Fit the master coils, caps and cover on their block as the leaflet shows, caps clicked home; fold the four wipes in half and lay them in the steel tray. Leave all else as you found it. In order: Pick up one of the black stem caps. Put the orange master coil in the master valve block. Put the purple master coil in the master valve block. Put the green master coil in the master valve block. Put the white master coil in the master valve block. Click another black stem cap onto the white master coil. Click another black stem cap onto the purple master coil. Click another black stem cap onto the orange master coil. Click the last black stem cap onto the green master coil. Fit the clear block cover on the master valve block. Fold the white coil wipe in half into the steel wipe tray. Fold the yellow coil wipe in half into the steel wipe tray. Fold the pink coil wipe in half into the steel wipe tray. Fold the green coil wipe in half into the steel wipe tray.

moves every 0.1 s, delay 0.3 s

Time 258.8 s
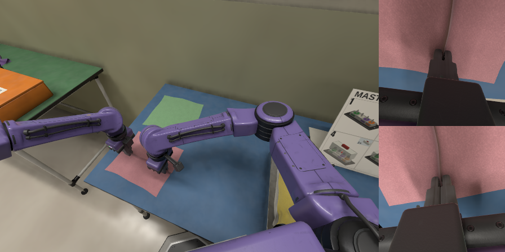C550 R480653318500600500543500590004e563582323 L440652338500600500457500410002e398558276 E488550

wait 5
R500498500 L500498500
R500495500 L500495500
R500490500 L500490500
R500486500 L500485500
R500483500 L500482500
R500482500 L500481500
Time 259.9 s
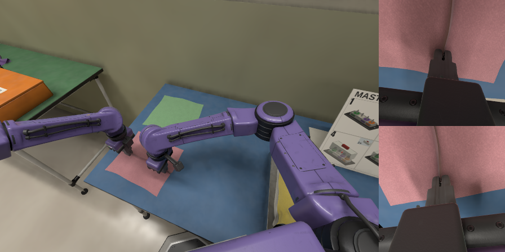C550 R480652318500600500543500590002e563582323 L440652338500600500457500410002e398558276 E488550

R501483500 L500481500
R501483500 L500481500
R500483500 L500481500
R500481499e501491500 L500479500e497494494
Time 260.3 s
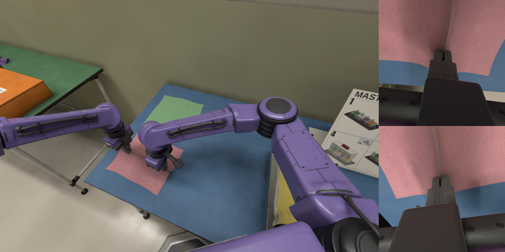C550 R480647318500600500543500590002e563578323 L439647338500600500456500410002e398555275 E488550

R500479499e502491500 L501477500
R500476499e501489499 L500474500
R500474500e501484499 L500472500
R500474500e502486499 L500472500
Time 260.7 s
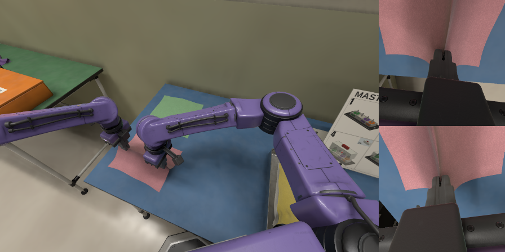C550 R480641318500600500543500590002e563574323 L439640338500600500457500410002e397552273 E488550

R500473500 L500470500
R500474500 L500472500
R501474501 L501473502
R501473501 L502472504
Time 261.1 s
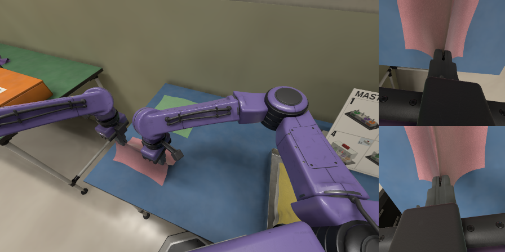C550 R480633318500600500543500590002e564570323 L440631338500600500456500410002e397549271 E488550

R502473503500501500500e502484497 L505472508500502500500
R504473506500502500500e504486497 L508472512500503500500
R506472509500503500500e506487497 L511473516500504500500
R508473512500504499500e507486497 L512476520500504500500
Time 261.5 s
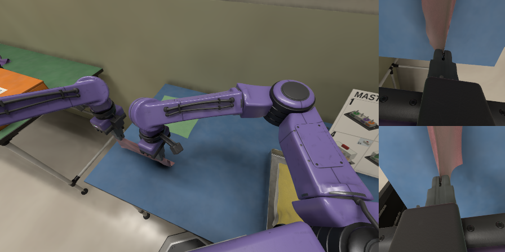C550 R480624318500600500543500590002e564565322 L440622338500600500457500410002e398545269 E488550

R510475515499505499500 L514480523500505500500
R511479518500506500500 L515486525500506500500
R511485517500507500500 L514492522500506500500
R510491515500506500500 L512495518501505500500
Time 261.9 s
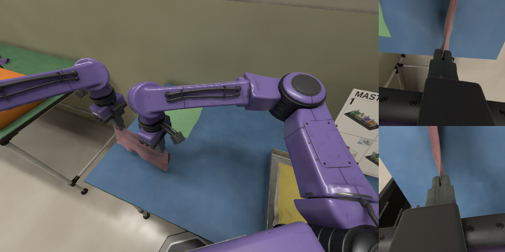C550 R482615321500600500546500589002e566560321 L443613343500600500453500412002e402542271 E488550

R506496510 L507497511
R503498505500502500500
L500500501500501500500
L500500500
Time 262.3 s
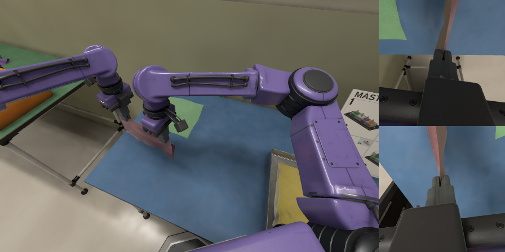C550 R485609326500600500552500585002e569556320 L447609350500600499448499415002e409543277 E488550

hold
hold
hold
hold
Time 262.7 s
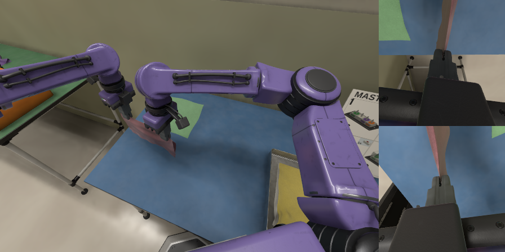C550 R486609328500600500554500584002e570556320 L448609352500600500446500416002e410543278 E488550

hold
hold
hold
hold
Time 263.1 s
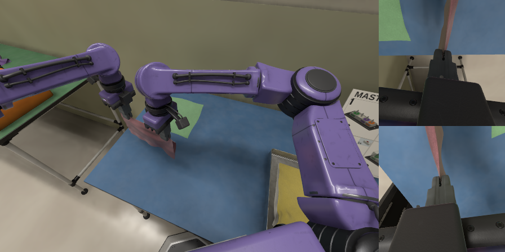C550 R486609328500600500554500584002e570556320 L448609352500600500446500416002e410543278 E488550

hold
hold
hold
hold
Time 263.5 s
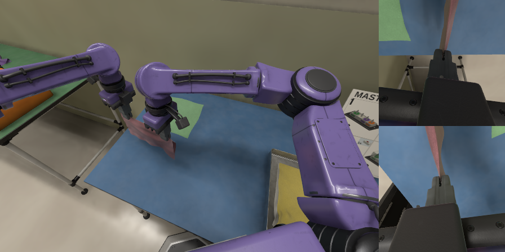C550 R486609328500600500554500584002e570556320 L448609352500600500446500416002e410543278 E488550

hold
hold
hold
hold
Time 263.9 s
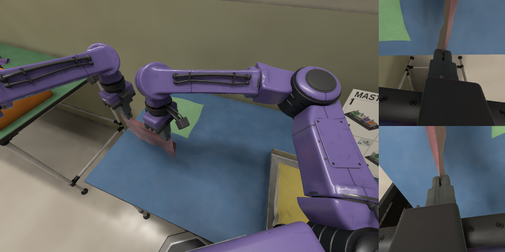C550 R486609328500600500554500584002e570556320 L448609352500600500446500416002e410543278 E488550

hold
hold
hold
hold
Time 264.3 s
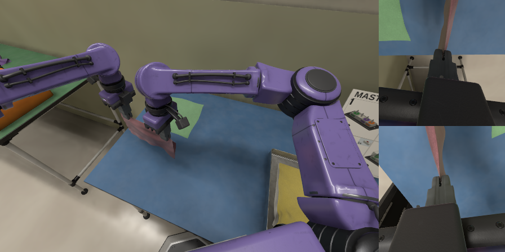C550 R486609328500600500554500584002e570556320 L448609352500600500446500416002e410543278 E488550

B500500497
B500500490
B500500481
B500500472
B500500465
L502500500 B500500458
R501500500500501500500 B500500451
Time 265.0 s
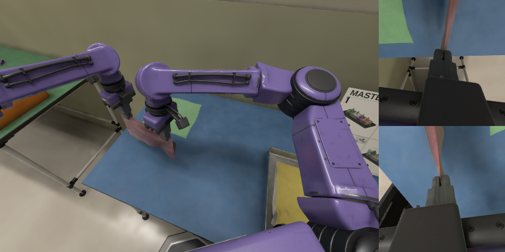C550 R486609328500600500554500584002e570556320 L448609352500600500446500416002e410543278 E488550

L501500500 B500500444
B500500438
B500500433
L501499500 B500500428
